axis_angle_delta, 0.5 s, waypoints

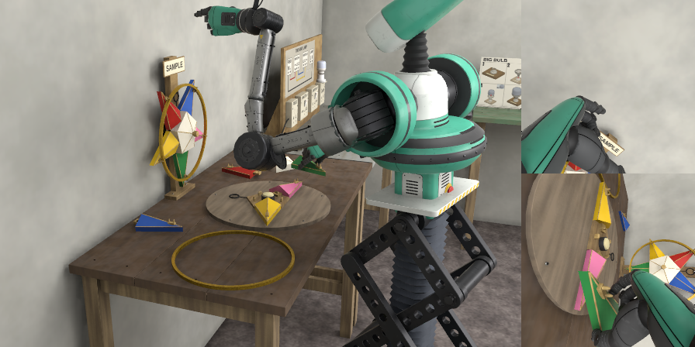R 486 -202 96, 63 -18 -75, 26 97 -1, 36, tips 15 11 124, 15 80 125, 7 45 63, -10 42 56, -22 41 51. L 555 158 610, 77 -63 -13, -64 -76 -10, 72, tips 15 12 123, 15 -106 124, 6 -44 74, -10 -40 66, -21 -39 60. Base. Camera -601 1357 720, 61 -73 -33, -77 -64 0

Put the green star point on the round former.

right position: -7.5 15.1 -1.8; rotation: 0.00 0.01 1.00 34.2; gripper: 2.1; thumb: 0.0 1.3 -0.1; index: 0.1 -1.2 -0.1; middle: 0.0 0.0 0.0; ring: 0.0 0.0 0.0; little: 0.1 0.0 0.0
left position: 0.0 0.0 0.0; gripper: 7.2; thumb: 0.0 0.0 0.0; index: 0.0 0.0 0.0; middle: 0.0 0.0 0.0; ring: 0.0 0.0 0.0; little: 0.0 0.0 0.0
base: 0.0 0.0 0.0
